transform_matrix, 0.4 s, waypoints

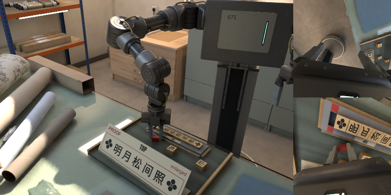R 497 -278 40, 0 0 -100, -20 98 0, 28. L 431 173 254, 0 0 -100, 58 -82 0, 110. Camera 1316 -33 678, -83 -29 -48, -33 94 0
right matrix: -0.980 -0.200 0.000 0.497 -0.200 0.980 -0.003 -0.278 0.001 -0.003 -1.000 0.040; gripper: 0.028
left matrix: 0.817 0.576 -0.004 0.431 0.576 -0.817 0.002 0.173 -0.002 -0.004 -1.000 0.254; gripper: 0.110

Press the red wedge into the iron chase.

right matrix: -0.960 -0.281 0.001 0.490 -0.281 0.960 -0.003 -0.279 0.000 -0.003 -1.000 0.076; gripper: 0.020
left matrix: 0.817 0.576 -0.003 0.431 0.576 -0.817 0.002 0.172 -0.002 -0.004 -1.000 0.254
